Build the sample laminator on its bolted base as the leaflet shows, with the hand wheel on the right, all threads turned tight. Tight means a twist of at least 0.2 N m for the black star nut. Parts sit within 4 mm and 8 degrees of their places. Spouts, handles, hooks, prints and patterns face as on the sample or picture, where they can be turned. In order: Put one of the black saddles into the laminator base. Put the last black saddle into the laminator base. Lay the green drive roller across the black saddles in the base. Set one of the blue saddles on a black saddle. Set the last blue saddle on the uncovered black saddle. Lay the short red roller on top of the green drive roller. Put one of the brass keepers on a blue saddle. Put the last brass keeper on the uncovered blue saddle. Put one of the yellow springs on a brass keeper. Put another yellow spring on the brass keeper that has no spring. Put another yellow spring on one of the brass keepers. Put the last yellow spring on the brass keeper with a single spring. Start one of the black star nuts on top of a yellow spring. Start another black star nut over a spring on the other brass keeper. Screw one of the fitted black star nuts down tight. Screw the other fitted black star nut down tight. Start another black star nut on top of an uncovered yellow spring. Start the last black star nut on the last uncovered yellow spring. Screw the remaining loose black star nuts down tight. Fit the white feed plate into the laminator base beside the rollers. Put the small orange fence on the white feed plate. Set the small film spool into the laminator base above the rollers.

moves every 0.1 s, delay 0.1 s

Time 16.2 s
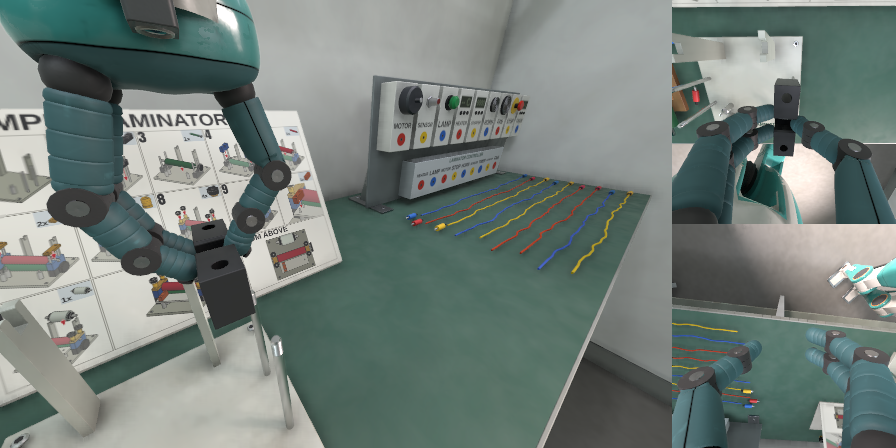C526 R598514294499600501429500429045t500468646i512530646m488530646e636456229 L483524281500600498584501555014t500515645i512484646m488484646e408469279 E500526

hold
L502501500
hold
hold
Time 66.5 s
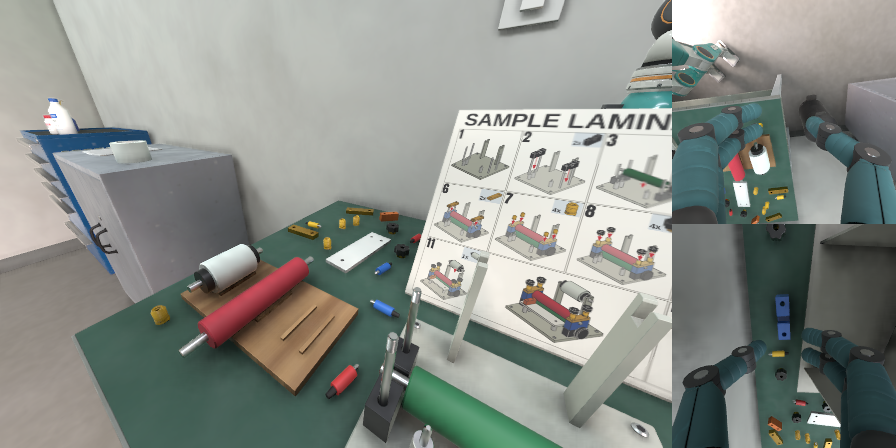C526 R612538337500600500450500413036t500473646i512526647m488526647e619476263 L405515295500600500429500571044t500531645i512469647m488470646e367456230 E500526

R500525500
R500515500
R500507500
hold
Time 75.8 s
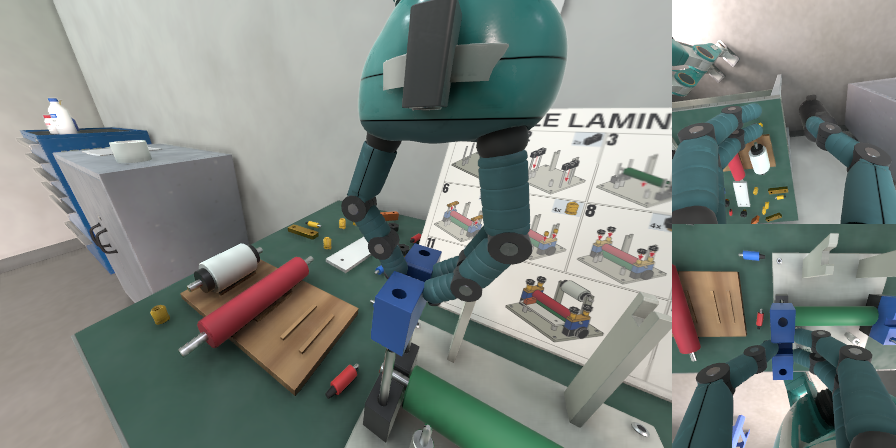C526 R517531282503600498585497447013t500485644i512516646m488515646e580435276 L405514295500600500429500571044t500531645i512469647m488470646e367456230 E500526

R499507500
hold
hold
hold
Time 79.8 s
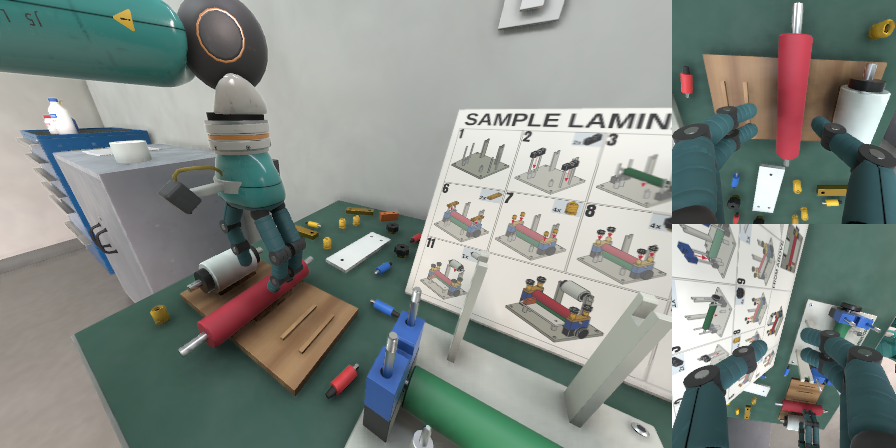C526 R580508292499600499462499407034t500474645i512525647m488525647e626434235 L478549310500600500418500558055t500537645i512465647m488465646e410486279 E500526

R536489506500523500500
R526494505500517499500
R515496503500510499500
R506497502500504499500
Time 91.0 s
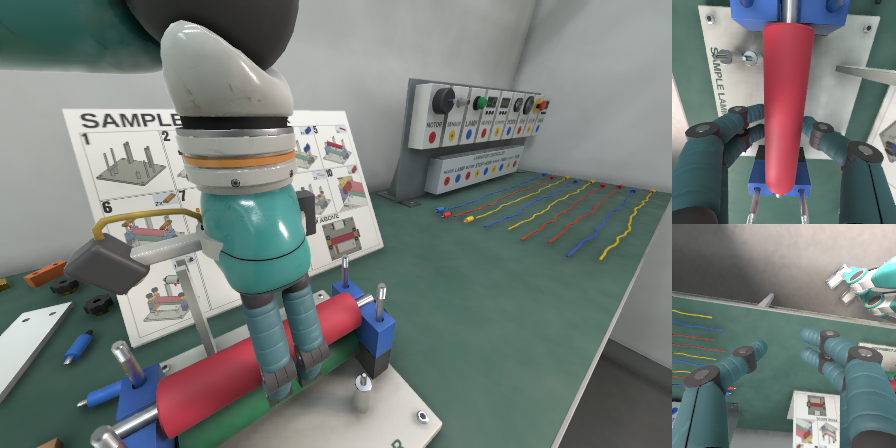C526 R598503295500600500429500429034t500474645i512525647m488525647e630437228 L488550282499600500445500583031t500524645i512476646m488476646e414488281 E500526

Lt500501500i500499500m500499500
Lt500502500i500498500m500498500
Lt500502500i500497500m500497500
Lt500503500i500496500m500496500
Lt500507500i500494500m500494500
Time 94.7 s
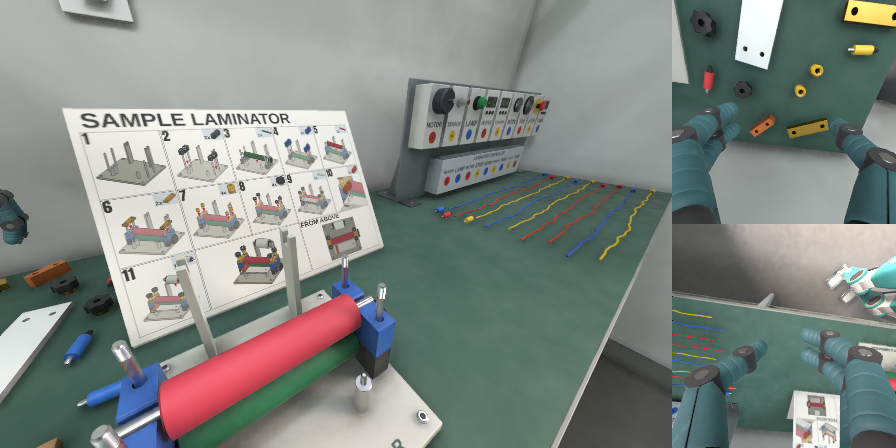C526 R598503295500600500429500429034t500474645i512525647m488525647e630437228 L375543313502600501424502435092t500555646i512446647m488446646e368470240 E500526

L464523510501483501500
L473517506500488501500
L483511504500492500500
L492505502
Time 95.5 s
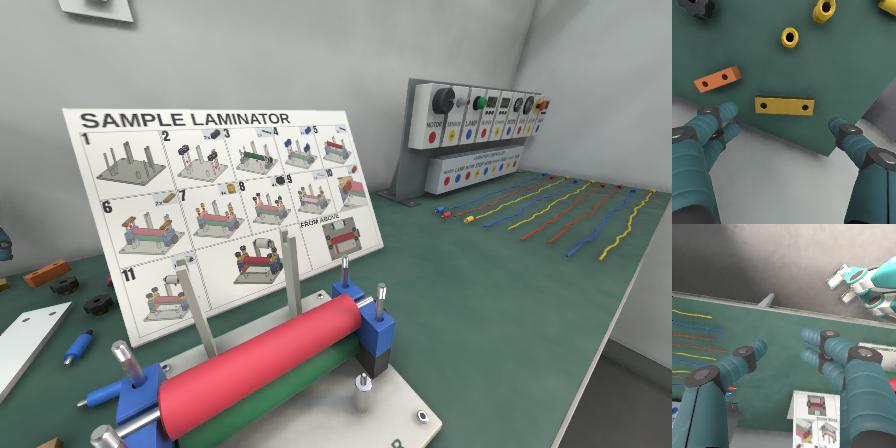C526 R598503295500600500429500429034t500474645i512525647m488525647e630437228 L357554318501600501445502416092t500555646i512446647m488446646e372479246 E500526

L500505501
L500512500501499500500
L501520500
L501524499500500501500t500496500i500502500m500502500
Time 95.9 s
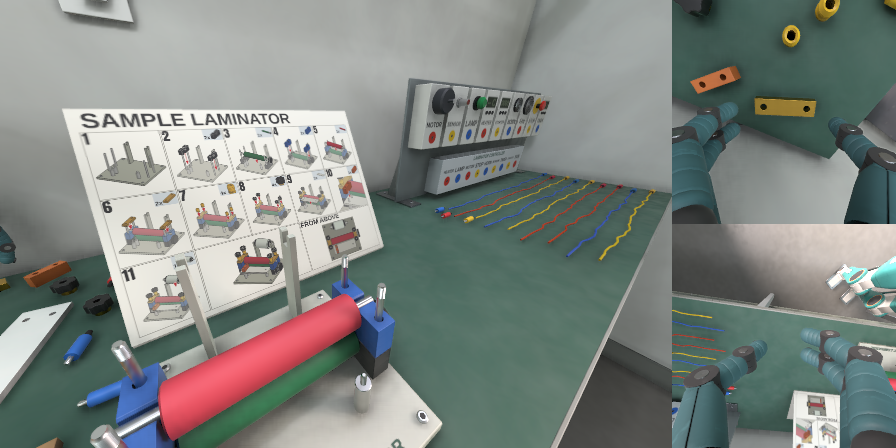C526 R598503295500600500429500429034t500474645i512525647m488525647e630437228 L357557318501600502446502416092t500555646i512446647m488446646e372480246 E500526

L501521500500500501500t500493500i500505500m500505500
L500513500
L500507500t500497500i500505500m500505500
Li500505500m500505500
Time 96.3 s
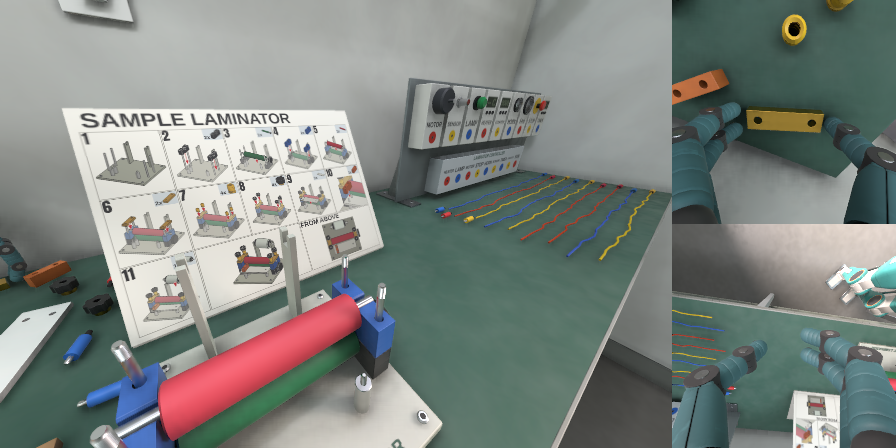C526 R598503295500600500429500429034t500474645i512525647m488525647e630437228 L357565318500600502446502416084t500550646i512449647m488449646e373484247 E500526

L500502500i500505500m500505500
Lt500499500i500505500m500505500
Lt500497500i500505500m500505500
Lt500496500i500505500m500501500
Lt500501500i500505500
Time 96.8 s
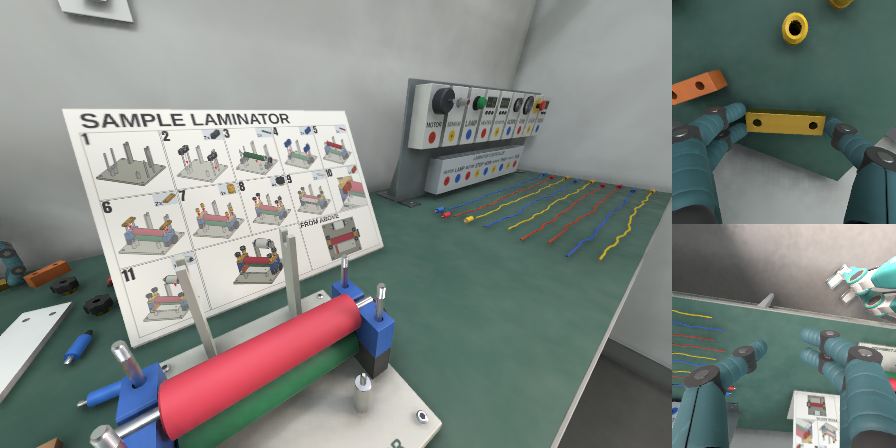C526 R598503295500600500429500429034t500474645i512525647m488525647e630437228 L357566318500600502446502416078t500549646i512454646m488455646e373485247 E500526

Lt500501500i500505500
Lt500494500m500505500
Lt500485499i500510500m500511500
Lt500477498i500515499m500517499
L500498500t500478498i500516499
L500493500t500478497i500518498m500518498
L500483500
L500473501
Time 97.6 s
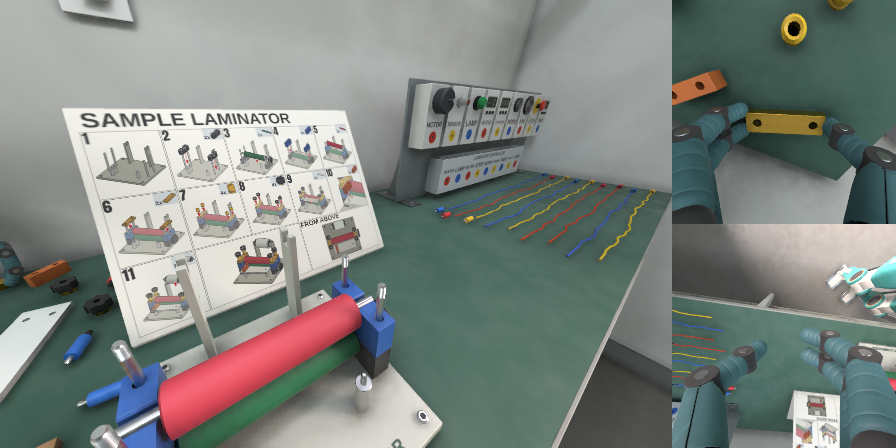C526 R598503295500600499429500429034t500474645i512525647m488525647e630437228 L358565318500600502446502416074t500547646i512456646m488456647e373484247 E500526

L500473500
L500479500
L500488500
L500495500
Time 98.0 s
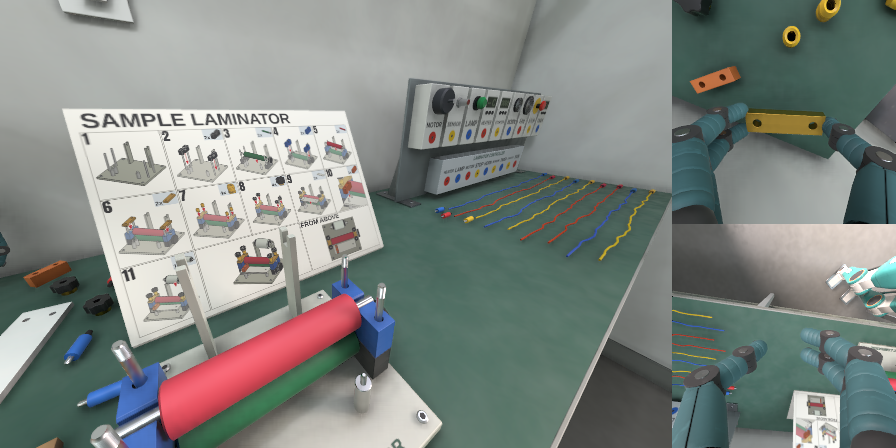C526 R598503295500600500429500429034t500474645i512525647m488525647e630437228 L357555318500600502446502416074t500547645i512456646m488456647e371479245 E500526

hold
hold
L506498499500503500500
L513496496500506500500
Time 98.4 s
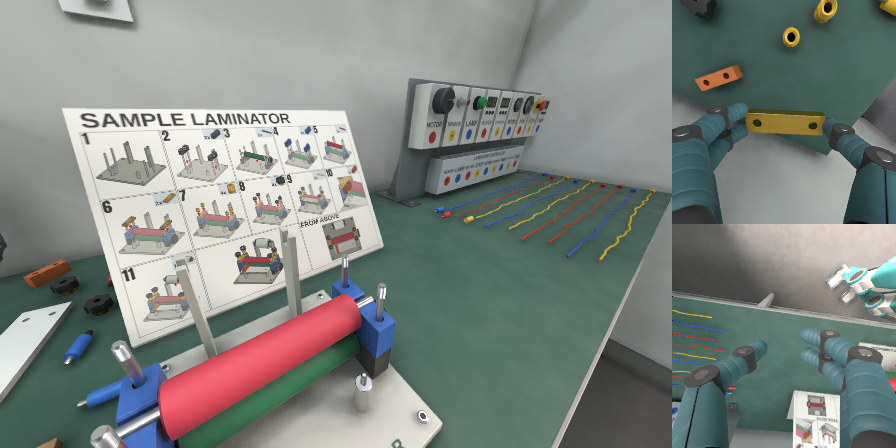C526 R598503295500600500429500429034t500474645i512525647m488525647e630437228 L358554318500600502446502416074t500547645i512456646m488456647e371478245 E500526

L524492492500512500500
L534489489500517500500
L543487486500522500500
L549485484499525499500
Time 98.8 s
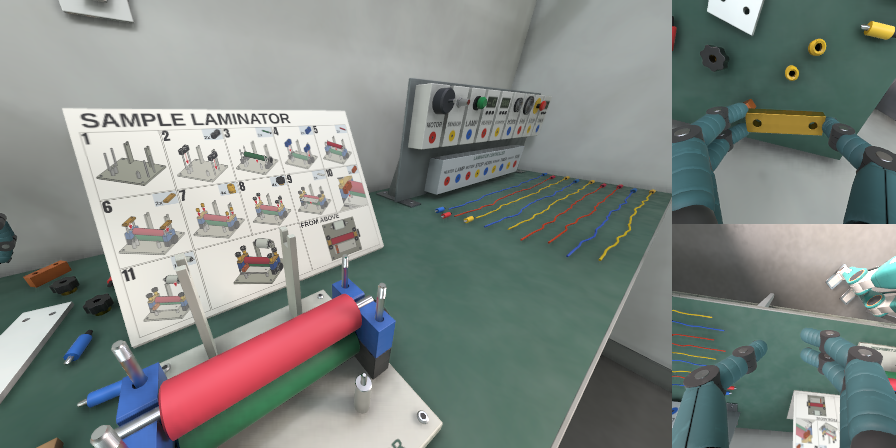C526 R598503295500600500429500429034t500474645i512525647m488525647e630437228 L370550314500600502430502429074t500547645i512456646m488456647e369475241 E500526

L552484484499526499500
L552484484499526500500e499487496
L551484483500526500500
L552485483499526499500
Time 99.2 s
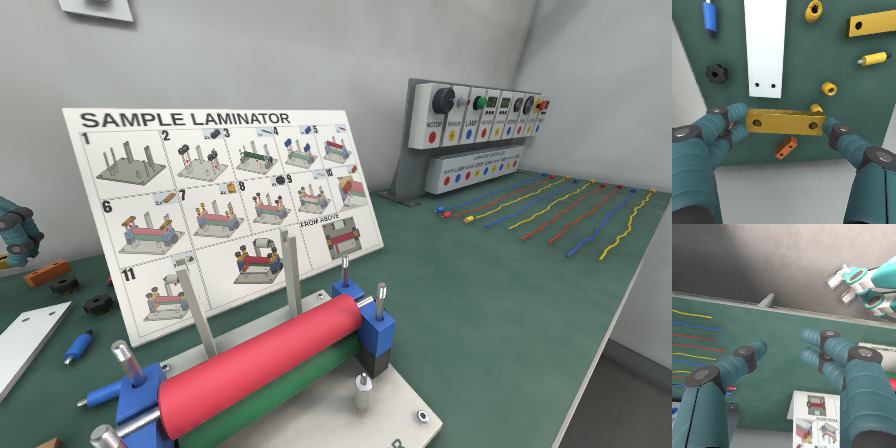C526 R598503295500600499429500429034t500474645i512525647m488525647e630437228 L392544307500600502408501461074t500547645i512456646m488456647e367469237 E500526

L552484484499526499500
L552484484499526499500
L552484484499526500500
L552485484500526500500
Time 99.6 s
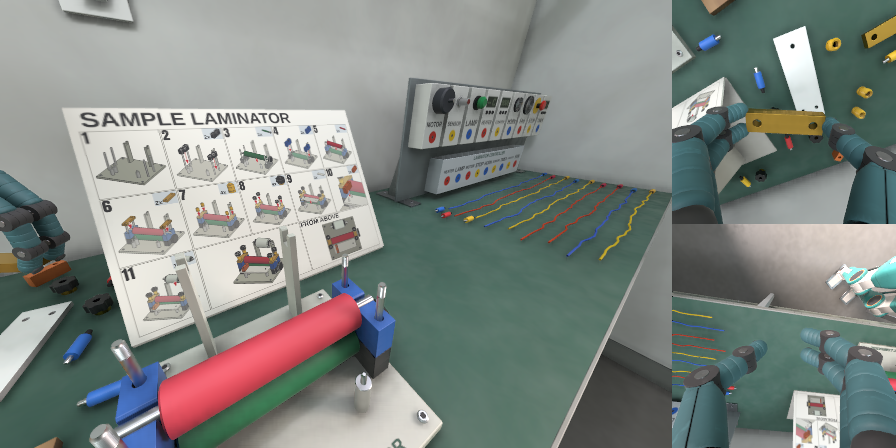C526 R598503295500600500429500429034t500474645i512525647m488525647e630437228 L414537299501600501400501500074t500547645i512456646m488456647e368467239 E500526

L552485484500525499500
L552484483499526499500e514500524
L552484483499526500500e518500529
L552484483500526500500e522502532
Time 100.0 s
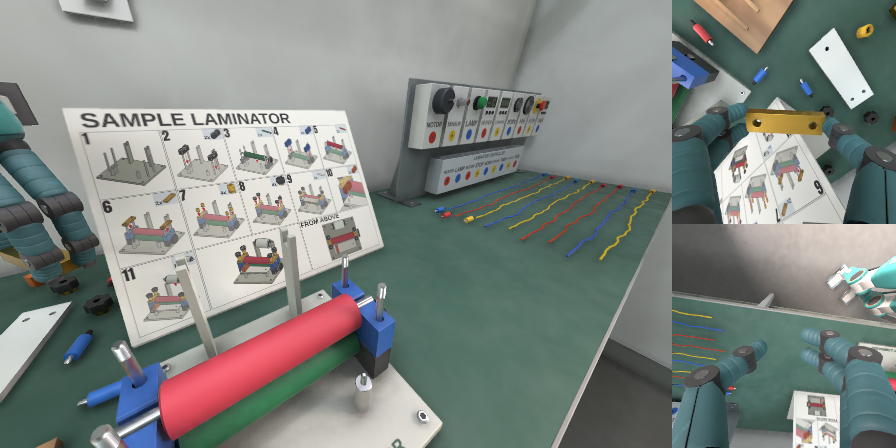C526 R598503295500600500429500429034t500474645i512525647m488525647e630438228 L436530291500600500408500539074t500547645i512456646m488456647e373468248 E500526

L552486483499526500500e526504534
L551484484500525500500e530501534
L546486485500523499500e531500531
L539489486499520499500e529500527
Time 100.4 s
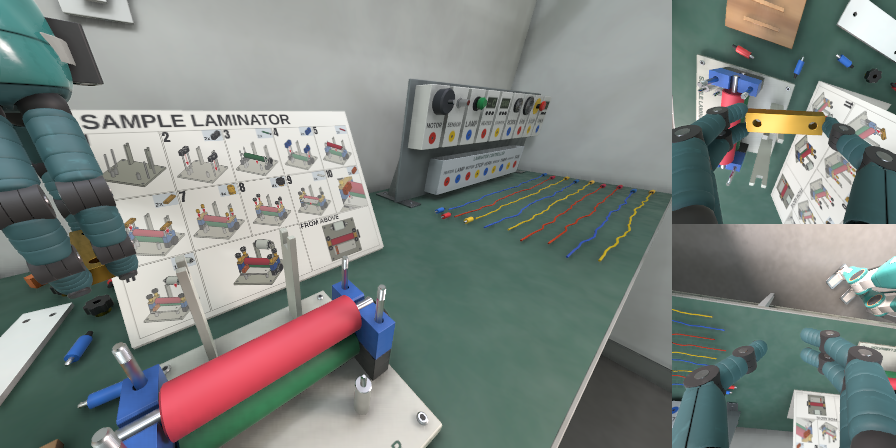C526 R598503295500600500429500429034t500474645i512525647m488525647e630437228 L458524284500600501429499570074t500547645i512456646m488456647e385469262 E500526

L528491491500514500500
L517494495500508500500
L507498497
L502499499500501499500
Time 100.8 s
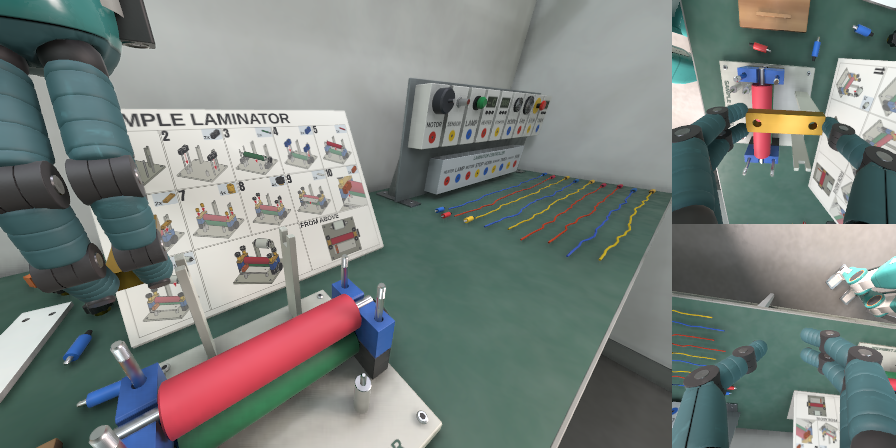C526 R598503295500600500429500429034t500474645i512525647m488525647e630437228 L469521280500600500443500582074t500547645i512456646m488456647e395469271 E500526

hold
L500500500500500500500
B499500500
L500499500 B491501498
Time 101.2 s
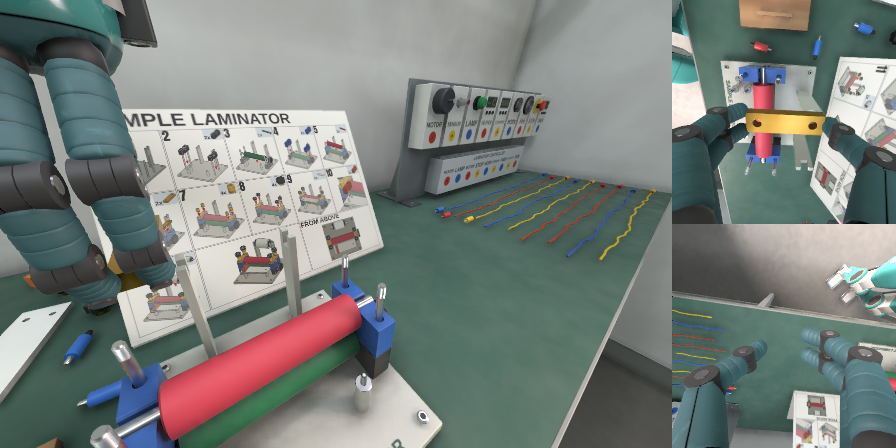C526 R598503295500600500429500429034t500474645i512525647m488525647e630437228 L469521280500600500444500583074t500547645i512456646m488456647e395469272 E500526

B477503496
B468504494
B470504495
B483502497
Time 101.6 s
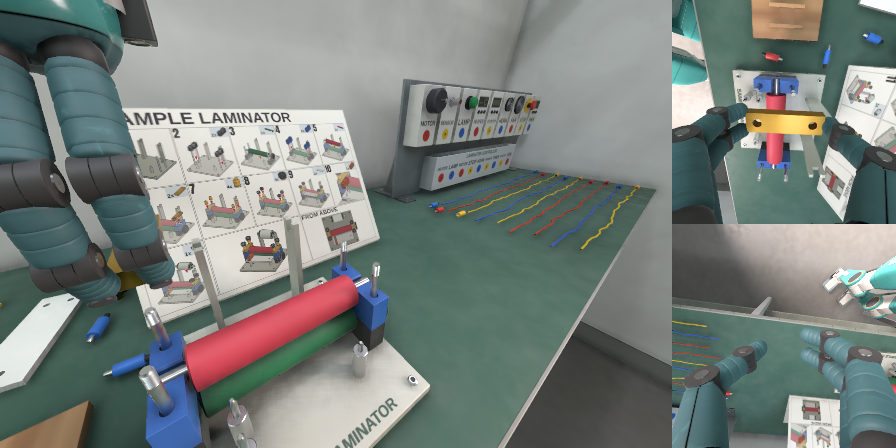C526 R598503295500600500429500429034t500474645i512525647m488525647e631438231 L469521280500600500444500583074t500547645i512456646m488456647e395469274 E500526

L500502505
hold
hold
hold
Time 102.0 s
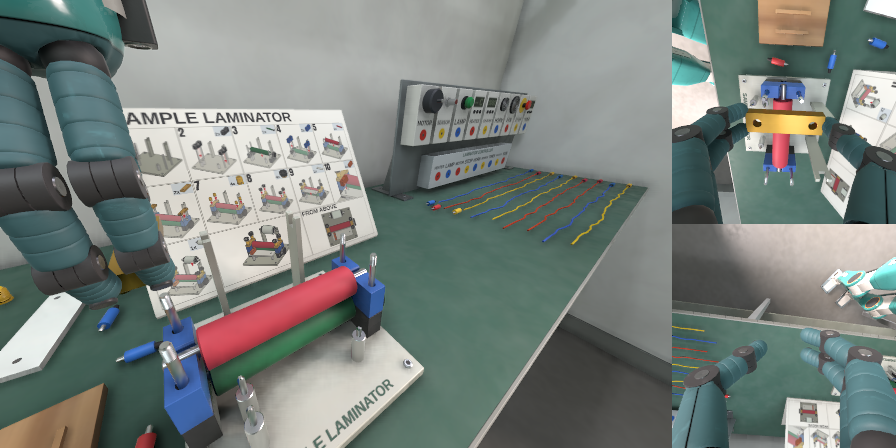C527 R598503295500600499429499429034t500474645i512525647m488525647e630437227 L469521280500600500444500583074t500547645i512456646m488456647e395469270 E500526

hold
hold
hold
hold
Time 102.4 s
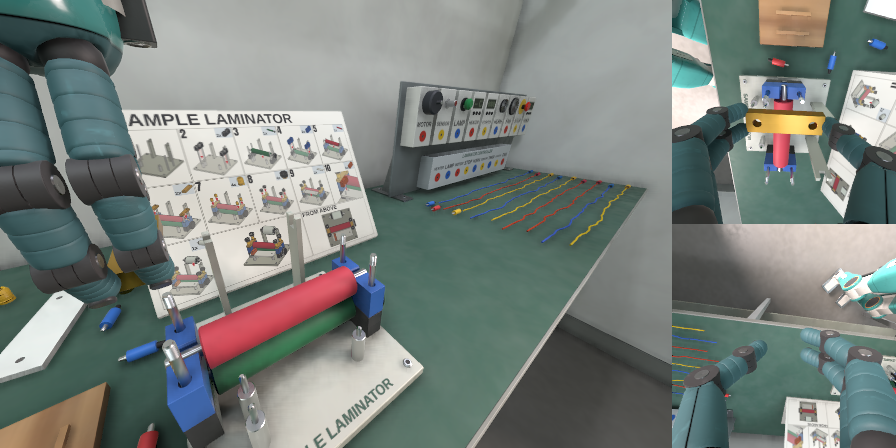C526 R598503295500600500429500429034t500474645i512525647m488525647e630437228 L469521280500600500444500583074t500547645i512456646m488456647e395469272 E500526

hold
L500504499
L500510499
L500516498499500501500
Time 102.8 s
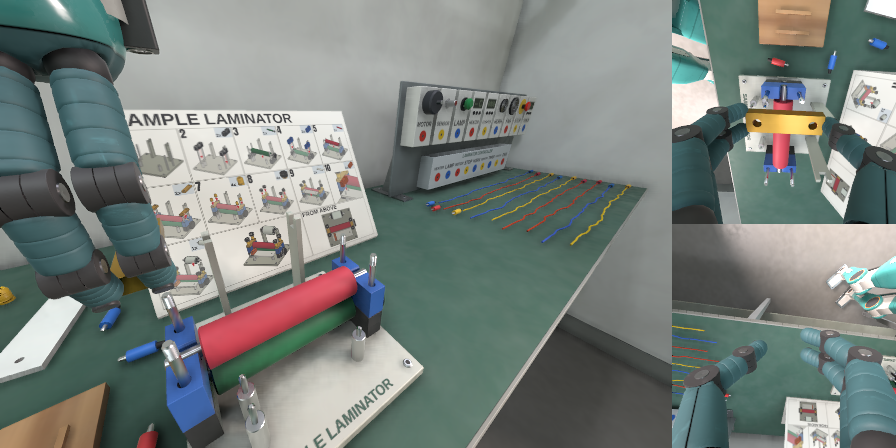C526 R598503295500600500429500429034t500474645i512525647m488525647e630437228 L469523280500600500444500583074t500547645i512456646m488456647e395469272 E500526

L501518498
L501517498499500501500
L500513498
L500506499
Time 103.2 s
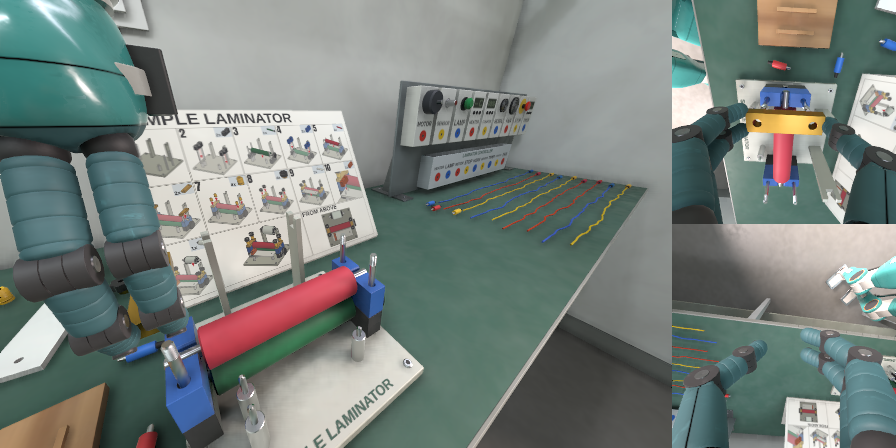C526 R598503295500600500429500429034t500474645i512525647m488525647e630437228 L469530279498600499444500583074t500547645i512456646m488456647e396474272 E500526

L500501500
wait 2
L499503500500500499500
L499506500
L499509500501500499500
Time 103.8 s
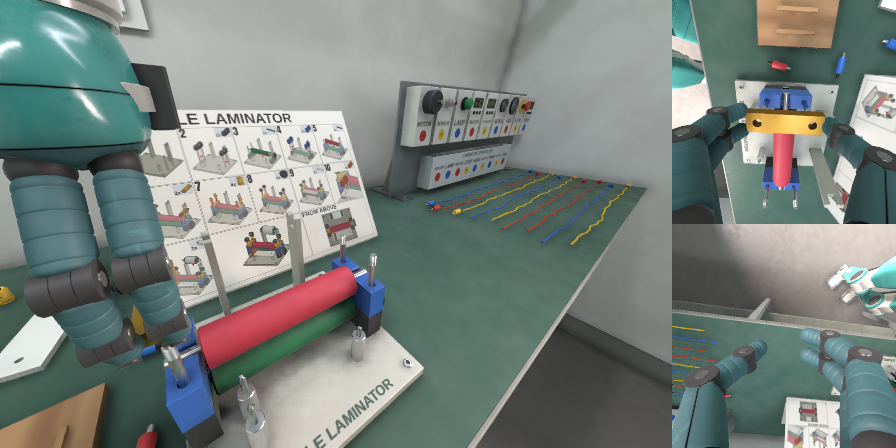C526 R598503295500600500429500429034t500474645i512525647m488525647e630437228 L469532279499600499444501583074t500547645i512456646m488456647e395475272 E500526

L500511500
L499512500
L500512500
L500509500
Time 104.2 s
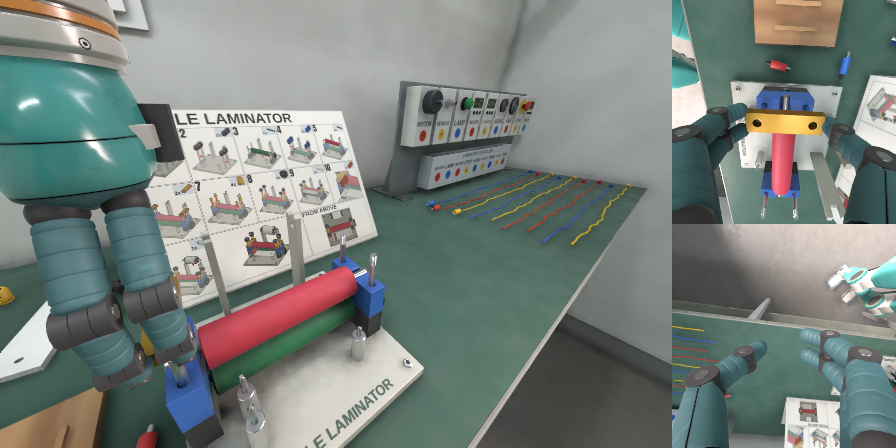C526 R598503295500600500429500429034t500474645i512525647m488525647e630437228 L469536280500600499444500583074t500547645i512456646m488456647e394478271 E500526

L500506500
hold
hold
hold
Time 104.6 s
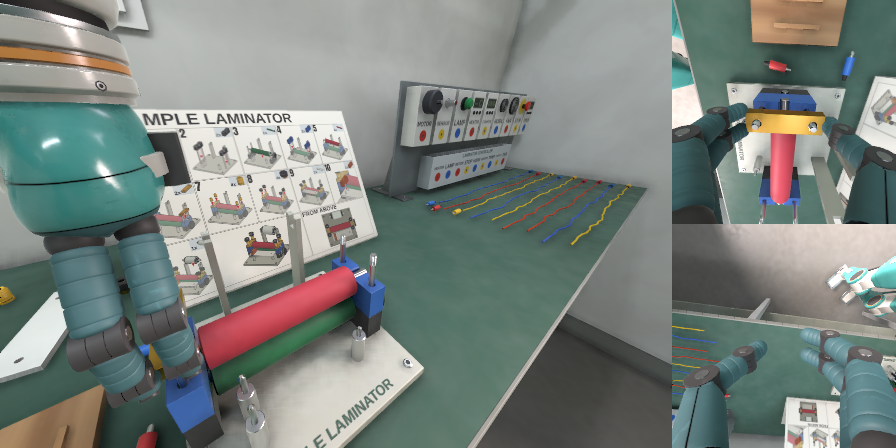C526 R598503295500600500429500429034t500474645i512525647m488525647e630437228 L469539280500600500444500583074t500547645i512456646m488456647e394480271 E500526

L500504500
L500509499
L499513499
L499513500
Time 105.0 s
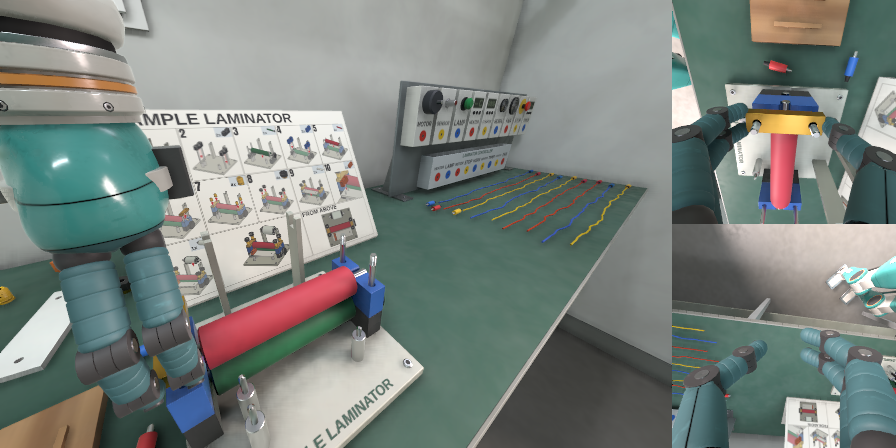C526 R598503295500600500429500429034t500474645i512525647m488525647e630437228 L469542280500600500444500583074t500547645i512456646m488456647e394481271 E500526

L499509500
L500505500t500483499i500513499m500514499
L500502499t500494500i500504500m500505500
L500502499t500501500i500499500m500499500
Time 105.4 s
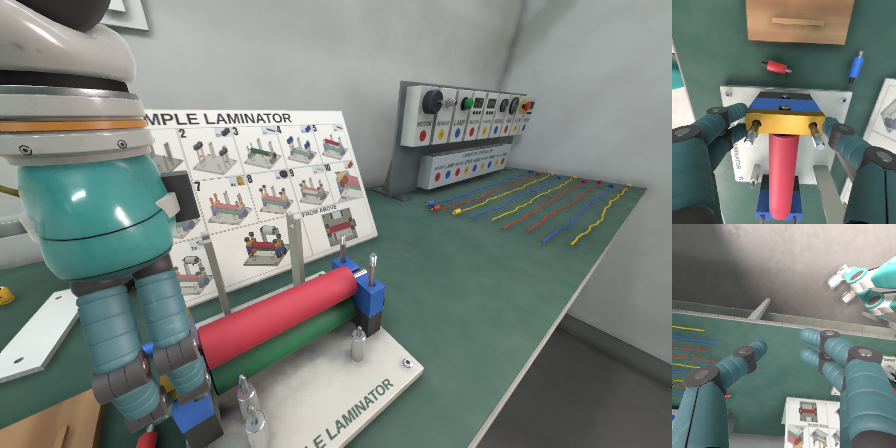C526 R598503295500600500429500429034t500474645i512525647m488525647e630437228 L469545280500600500444500583074t500547645i512456646m488456647e394484271 E500526

Lt500502500i500498500m500498500
L499502500t500503500i500497500m500497500
Lt500504500i500496500m500496500
R500500500 Lt500504500i500494500m500494500
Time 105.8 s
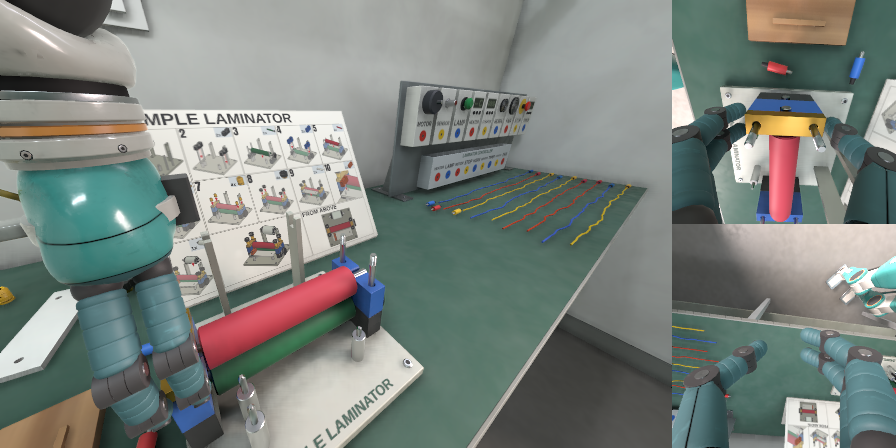C526 R598503295500600499429500429034t500474645i512525647m488525647e630437228 L469546279500600499444500583080t500550645i512453646m488453647e394484271 E500526

Lt500502500
L500496500i500497500m500497500
L500491500
L500481500
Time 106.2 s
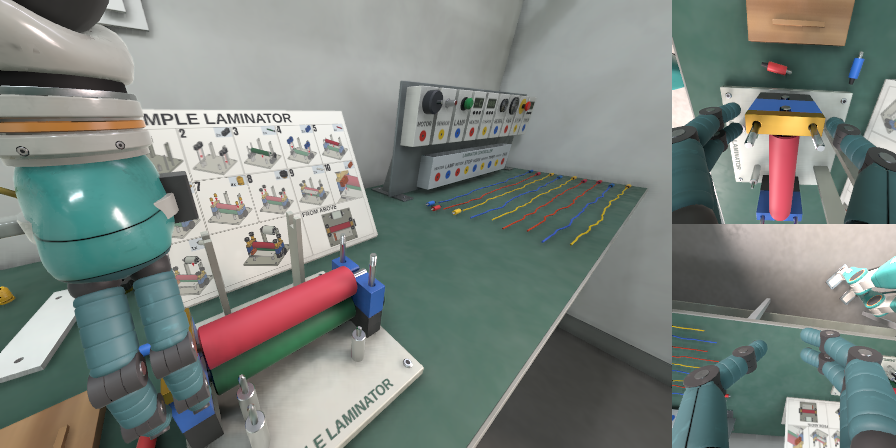C526 R598503295500600500429500429034t500474645i512525647m488525647e630438228 L469545279500600500444500583087t500553645i512448646m488448647e394484271 E500526

L499472501
L492470502500503500500
L484474502500507500500t500501500
L471485504500513500500t500503500i500497500m500497500
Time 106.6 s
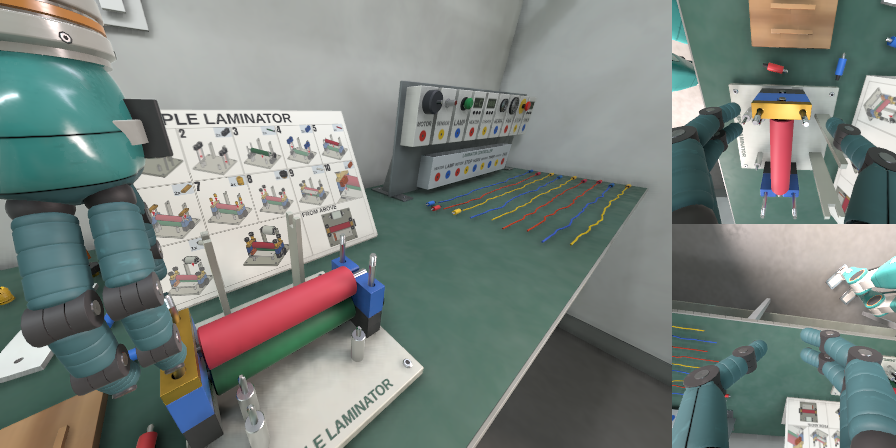C526 R598503295500600500429500429034t500474645i512525647m488525647e630438228 L466534280500600500446500584087t500553645i512448646m488448647e393477270 E500526

L459497506500518500500e468487470
L451506507499522500500
L447510508500524500500
L446511508500525500500
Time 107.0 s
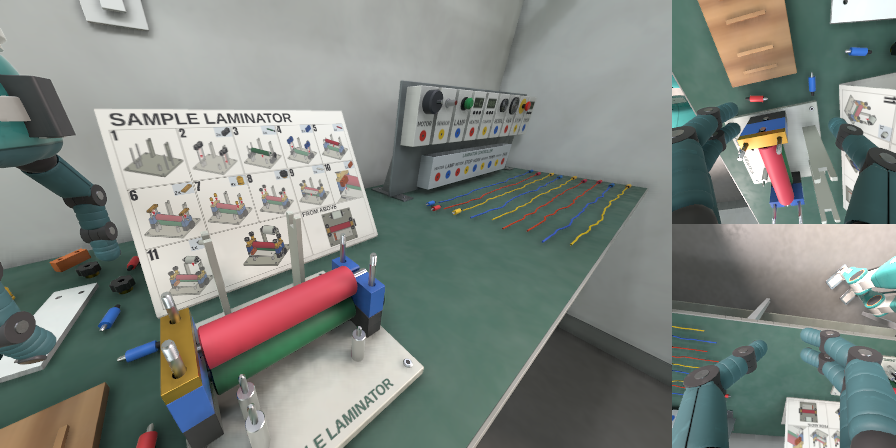C526 R598503295500600500429500429034t500474645i512525647m488525647e630438228 L448533283500600499472501596092t500555645i512446646m488446647e380472258 E500526

L445512507500525500500
L445512507500525501500
L446512507500525501500
L446513505500525501500
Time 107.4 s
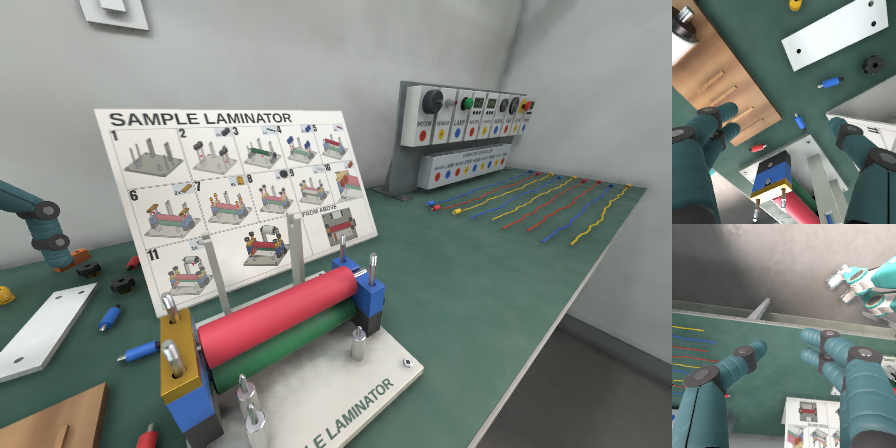C526 R598503295500600500429500429034t500474645i512525647m488525647e630438228 L425538286500600499508501600092t500555645i512446646m488446647e369468241 E500526

L446514503500525500500
L447515499500525500500
L447516495500525501500
L448517492500525501500
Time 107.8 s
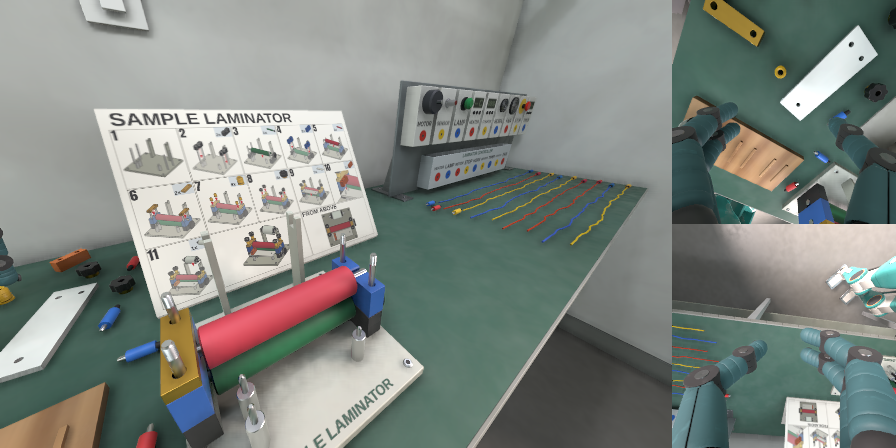C526 R598503295500600500429500429034t500474645i512525647m488525647e630438228 L401544287500600498544502590092t500555645i512446646m488446647e365464228 E500526

L448517492500525501500
L452516492500523501500
L458514492499520500500
L468510494500515500500
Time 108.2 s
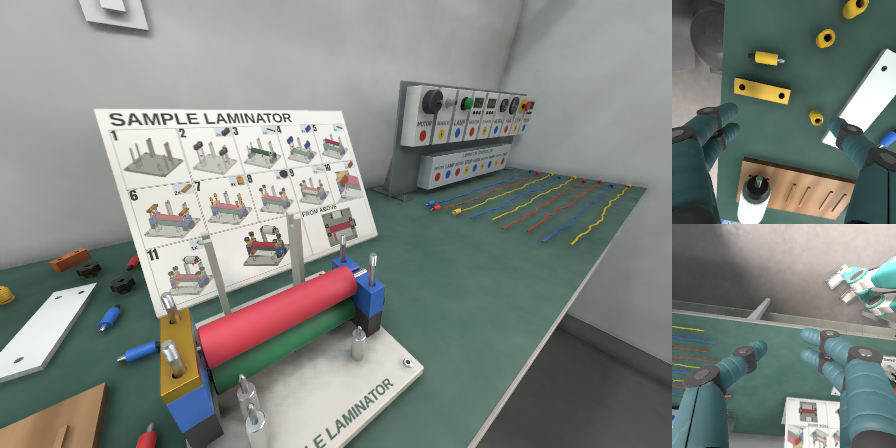C526 R598503295500600500429500429034t500474645i512525647m488525647e630438228 L380552283499600498572502570092t500555645i512446646m488446647e364460220 E500526

L480507497500510501500
L490503499500506501500
hold
hold
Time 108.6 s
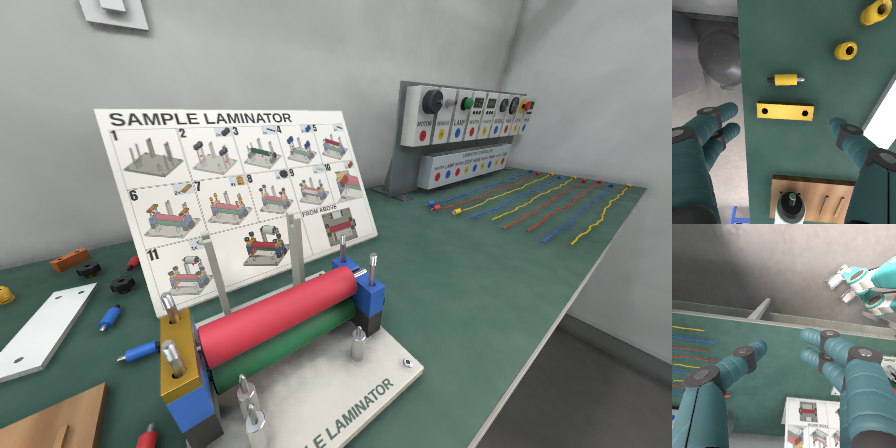C526 R598503295500600500429500429034t500474645i512525647m488525647e630438228 L372554282498600499580502559092t500555645i512446646m488446647e363460218 E500526

L502508498
L503516496
L504523496
L504526497t500494500i500505500m500504500
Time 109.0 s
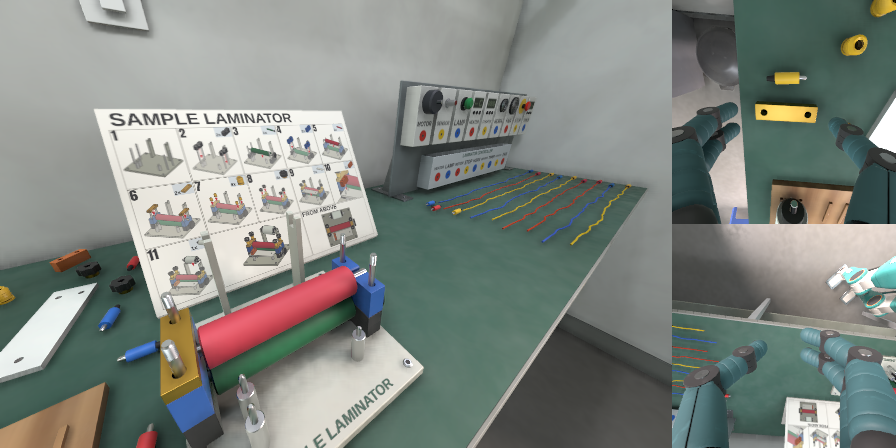C526 R598503295500600500429500429034t500474645i512525647m488525647e630438228 L373559281498600498580502560092t500555645i512446646m488446647e363461219 E500526

L502521498t500493500m500505500e500508506
L500512499i500506500m500505500e501503505
L500505500t500498500i500506500m500505500
L499503500i500505500m500505500
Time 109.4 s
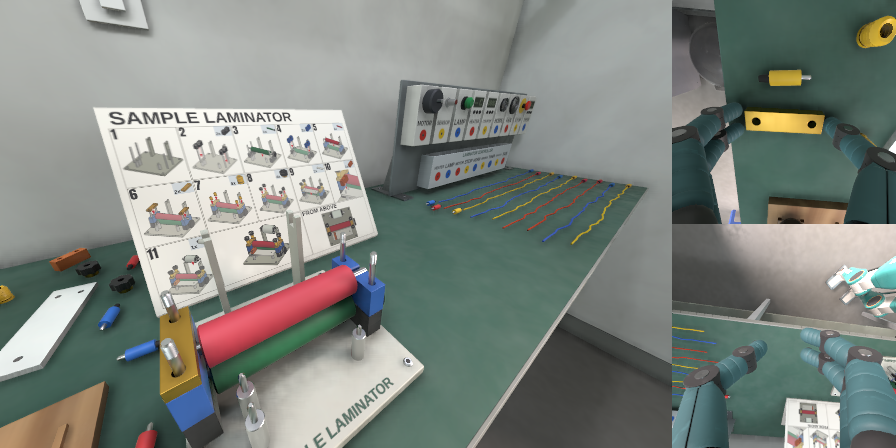C526 R598503295500600500429500429034t500474645i512525647m488525647e630438228 L373566281498600499580502560082t500549645i512451646m488450647e363465221 E500526

L500505499t500499500i500505500m500505500
L500504500t500498500i500501500m500505500
Lt500500501m500505500
Lt500497500i500504500m500503500
Lt500489500i500510500m500508500
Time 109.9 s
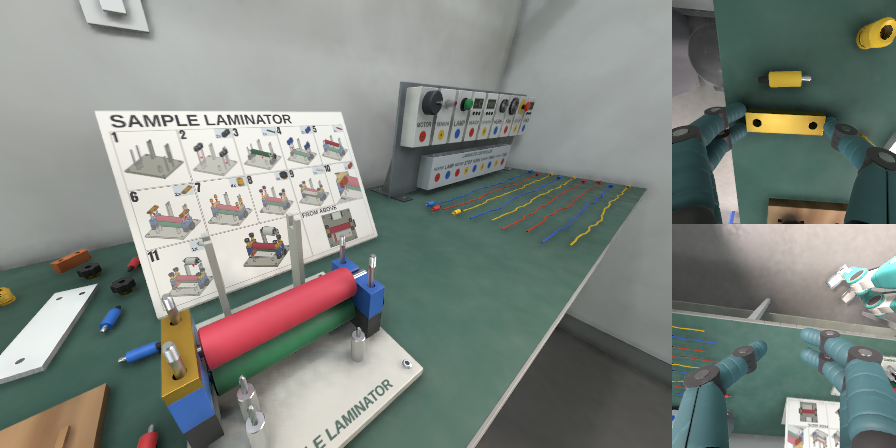C526 R598504295500600500429500429034t500474645i512525647m488525647e630437228 L373567281499600499580501560077t500549645i512454646m488455647e363465221 E500526

Lt500481499i500516499m500514499
Lt500479499i500516499m500516499
Lt500477498i500518498m500517498
L500501499m500517498
L500498499
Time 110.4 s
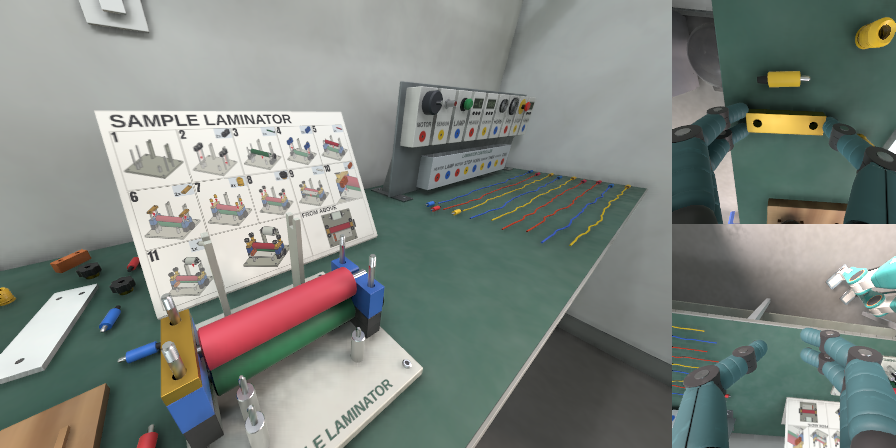C526 R598504295500600500429500429034t500474645i512525647m488525647e630437228 L373567281499600499580501559074t500548645i512456646m488456646e363465221 E500526

L500493500
L503482501500502500500
L509473502500503500500
L519469504500506501500
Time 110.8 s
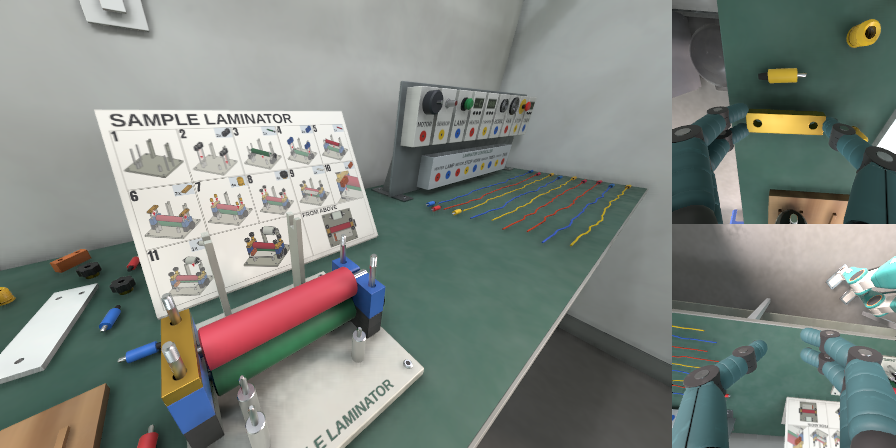C526 R598503295500600500429500429034t500474645i512525647m488525647e630437228 L375562281499600499581502558074t500547645i512456646m488456646e363463220 E500526

L529469507500510500500
L538472509500514500500
L545476510499516500500
L549478510500517500500
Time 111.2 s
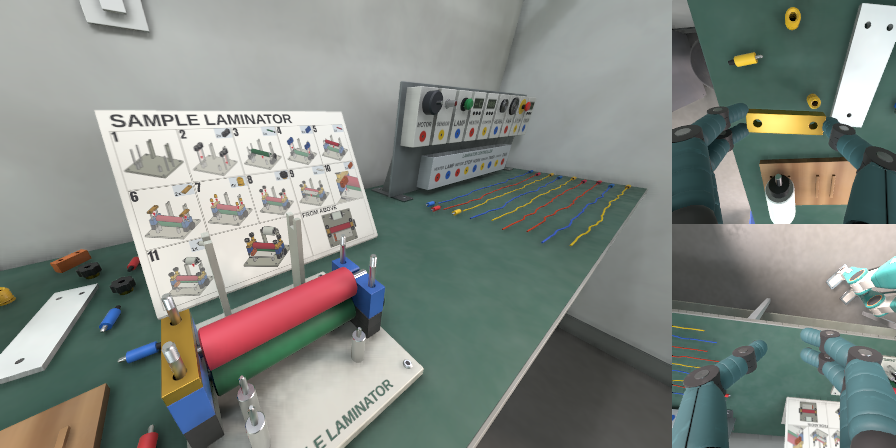C526 R598503295500600500429500429034t500474645i512525647m488525647e630437228 L388549284498600499590502544074t500547645i512456646m488456646e364460220 E500526

L549478510500518500500
L548478510500518499500
L549478510500517499500
L549478510500517500500
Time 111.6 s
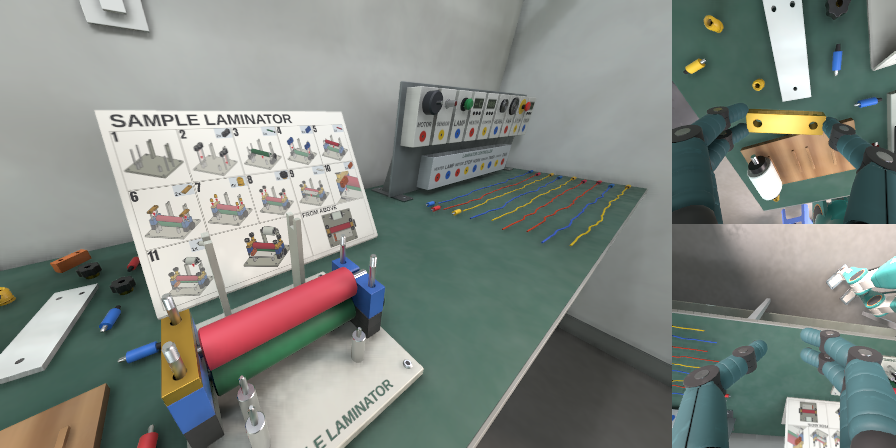C526 R598503295500600500429500429034t500474645i512525647m488525647e630437228 L409540288498600500598502518074t500547645i512456646m488456646e365464229 E500526

L549479510500517500500e514508536
L549479510499517499500e517506538
L549479510499517499500e520506539
L549482510500517500500e524507540
